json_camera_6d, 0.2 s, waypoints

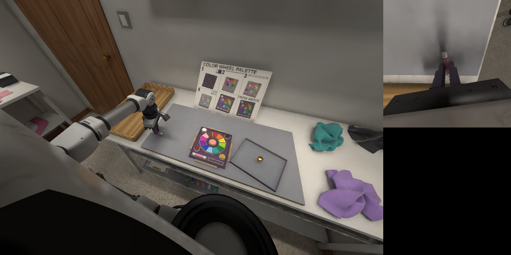R -194 19 704, 0 65 76, -12 75 -65, 11. Base. Camera 1361, 0 -66 -75
{"arm": {"position": [-0.194, 0.019, 0.704], "rotation": [0.992, 0.096, -0.080, -0.125, 0.751, -0.649], "gripper": 0.011}, "base": [0.000, 0.000, 0.000]}

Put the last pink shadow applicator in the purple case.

{"arm": {"position": [-0.158, 0.022, 0.677], "rotation": [0.989, 0.115, -0.097, -0.151, 0.748, -0.647], "gripper": 0.008}, "base": [0.000, 0.000, 0.000]}
